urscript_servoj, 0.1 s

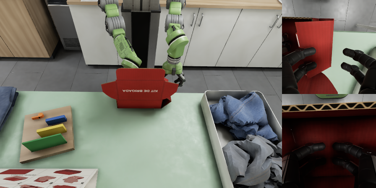R joints -18 4 51 40 39 -116 -33, 535 -49 800, 1 0 -100, 1 100 0, 13, tips 19 -14 131, 18 15 131, -18 14 131, -18 -14 131. L joints -7 -6 64 55 52 -139 -30, 538 144 910, 10 1 -100, -1 100 1, 56, tips 18 36 136, 18 -35 135, -18 -36 136, -18 36 136. Torso joints 710. Base. Camera 1146 -26 1590, -62 3 -78, 1 100 3
servoj([-0.3136, 0.0692, 0.8941, 0.6908, 0.6743, -2.0212, -0.5775]) # right
rq_move(228) # right
set_thumb([0.019, -0.014, 0.131]) # right
set_index([0.018, 0.015, 0.131]) # right
set_middle([-0.018, 0.014, 0.131]) # right
set_ring([-0.018, -0.014, 0.131]) # right
servoj([-0.1277, -0.1033, 1.1196, 0.9667, 0.9013, -2.4177, -0.5192]) # left
rq_move(143) # left
set_thumb([0.018, 0.036, 0.136]) # left
set_index([0.018, -0.035, 0.135]) # left
set_middle([-0.018, -0.036, 0.136]) # left
set_ring([-0.018, 0.036, 0.136]) # left
set_torso([0.710])
set_base([0.000, 0.000, 0.0000])

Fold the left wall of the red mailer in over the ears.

servoj([-0.3112, 0.0715, 0.8654, 0.6891, 0.6573, -1.9884, -0.5968]) # right
rq_move(207) # right
set_thumb([0.018, -0.019, 0.135]) # right
set_index([0.018, 0.020, 0.135]) # right
set_middle([-0.018, 0.016, 0.133]) # right
set_ring([-0.018, -0.015, 0.132]) # right
servoj([-0.2100, -0.0676, 1.0637, 0.9438, 0.8431, -2.3421, -0.4911]) # left
rq_move(141) # left
set_thumb([0.018, 0.035, 0.136]) # left
set_index([0.018, -0.036, 0.136]) # left
set_torso([0.709])
set_base([0.000, 0.000, -0.0001])
